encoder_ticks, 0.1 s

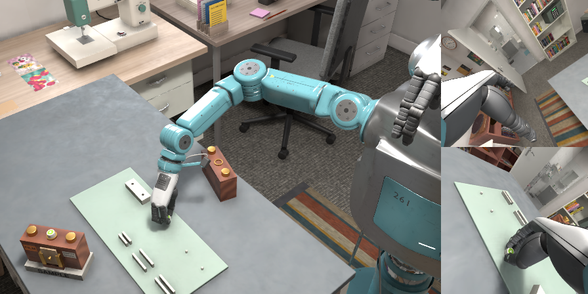R joints 44 87 -45 88 101 -43 -22, 497 -527 28, 0 0 -100, 97 26 0, 10, tips 15 31 124, 24 55 126, 6 56 125. L joints 164 -18 -53 11 62 -114 29, 437 7 614, 11 0 -99, -99 0 -11, 96, tips 15 12 123, 21 -106 124, 4 -106 125. Torso joints 225. Base. Camera 1042 165 1048, -56 -50 -66, -67 75 -1
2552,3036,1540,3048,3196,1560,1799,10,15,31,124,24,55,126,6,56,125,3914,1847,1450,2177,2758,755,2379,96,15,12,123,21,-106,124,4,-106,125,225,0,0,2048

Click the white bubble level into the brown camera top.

2556,3059,1547,3066,3207,1552,1809,0,17,51,118,21,44,121,6,48,121,3915,1847,1450,2176,2758,755,2379,96,15,12,123,21,-106,124,4,-106,125,225,0,0,2048
